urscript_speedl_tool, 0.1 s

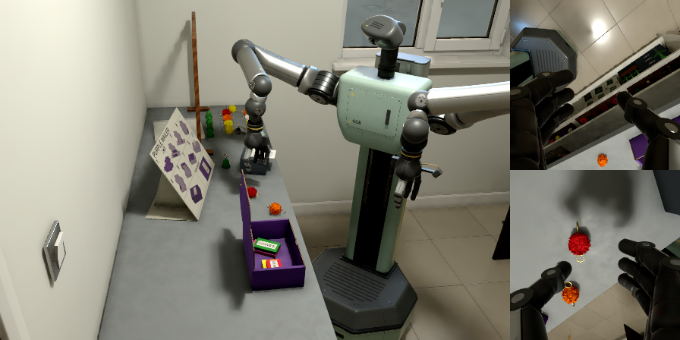R 11 856 1564, 0 100 -1, 57 0 82, 54, tips 0 -37 145, 23 35 147, 0 35 147, -23 35 147. L 474 785 1227, 1 100 0, -58 0 -82, 49, tips 0 34 145, 23 -33 146, 0 -32 146, -23 -32 146. Base. Camera 981, 1 49 87, 100 -1 0

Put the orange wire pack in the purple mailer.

speedl(in_tool([0.004, 0.002, 0.001, 0.00, 0.00, 0.00]), a=5) # right
rq_move(144) # right
set_thumb([0.000, 0.000, 0.000]) # right
set_index([0.000, 0.000, 0.000]) # right
set_middle([0.000, 0.000, 0.000]) # right
set_ring([0.000, 0.000, 0.000]) # right
speedl(in_tool([-0.005, -0.001, -0.002, 0.00, 0.00, 0.00]), a=5) # left
rq_move(156) # left
set_thumb([0.000, 0.000, 0.000]) # left
set_index([0.000, 0.000, 0.000]) # left
set_middle([0.000, 0.000, 0.000]) # left
set_ring([0.000, 0.000, 0.000]) # left
set_base([-0.186, -0.205, -0.39])
